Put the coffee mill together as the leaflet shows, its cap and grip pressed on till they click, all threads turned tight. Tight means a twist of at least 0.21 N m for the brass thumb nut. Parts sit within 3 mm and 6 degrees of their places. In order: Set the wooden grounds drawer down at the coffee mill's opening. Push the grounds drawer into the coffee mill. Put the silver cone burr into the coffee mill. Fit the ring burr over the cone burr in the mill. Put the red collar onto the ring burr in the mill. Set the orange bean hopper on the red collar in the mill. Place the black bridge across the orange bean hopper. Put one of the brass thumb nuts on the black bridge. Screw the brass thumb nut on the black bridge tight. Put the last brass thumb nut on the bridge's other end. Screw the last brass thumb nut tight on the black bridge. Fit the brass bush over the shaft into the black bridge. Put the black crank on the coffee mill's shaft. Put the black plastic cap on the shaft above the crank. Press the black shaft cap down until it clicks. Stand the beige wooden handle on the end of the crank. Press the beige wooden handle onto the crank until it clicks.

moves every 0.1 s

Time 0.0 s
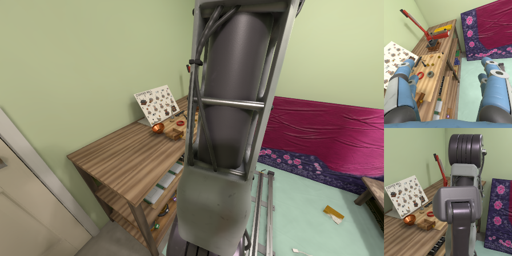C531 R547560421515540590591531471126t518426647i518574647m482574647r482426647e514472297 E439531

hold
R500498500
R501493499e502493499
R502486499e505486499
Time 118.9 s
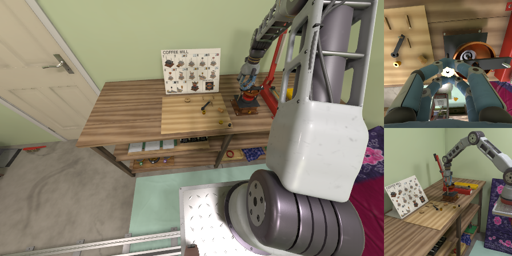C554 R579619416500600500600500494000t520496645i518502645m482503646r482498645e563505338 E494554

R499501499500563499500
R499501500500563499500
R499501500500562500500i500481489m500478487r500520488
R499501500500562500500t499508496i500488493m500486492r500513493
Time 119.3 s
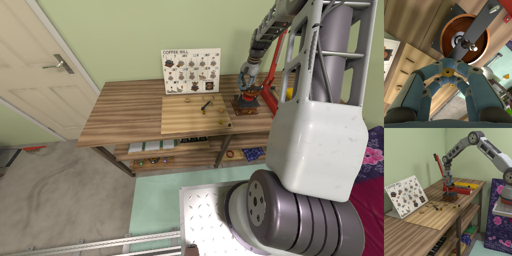C554 R579619416500600500558500418000t520496645i518502645m482503646r482498645e563505338 E494554

R499501500500559499500t499497500i500503499m500501498r500498499
R499501500500539499500t499489502i500513502m500511501r500488502
Rt499488502i500516503m500514502r500485502
Rt499489501i500516503m500514502r500485502
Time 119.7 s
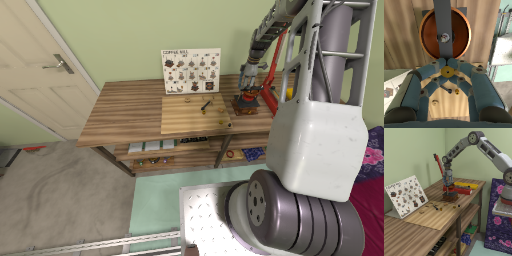C554 R579619416500600500505500400007t519487646i518510645m482511646r482489646e563505339 E494554

Rt499495500i500512502m500508501r500490501
R500499500500496500500t500499500i500502500m500502500r500498500
R500499500500475500500t500501500i500498500m500499500r500502500
R500500501500453501500t500502500m500498500
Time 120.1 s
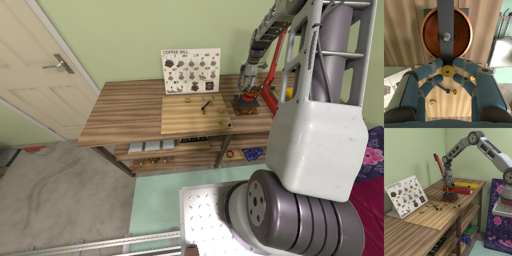C554 R579619416500600500519500402019t518483646i518518647m482518647r482482647e563505338 E494554

R500500501500440501500i500498500
R500500500500438501500
R500499500500437500500
R500500500500437500500
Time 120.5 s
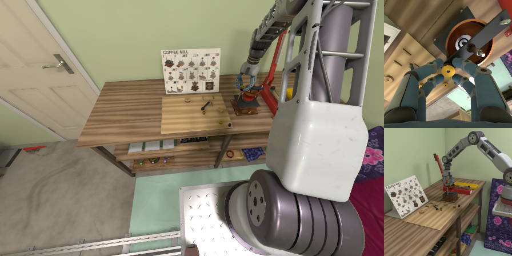C554 R579619416500600500587500451016t518484646i518517647m482516647r482484647e563505338 E494554

R500500500500437501500
R501500500500437501500
R501500500500437501500
R500500500500438500500
